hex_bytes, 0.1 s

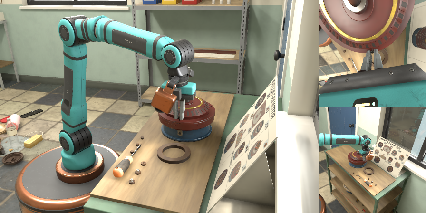R 51 497 1010, 0 100 1, 95 0 -31, 8. Base. Camera 620, -1 41 91, 100 4 0

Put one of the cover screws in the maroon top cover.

800800811800800800EC6800800800
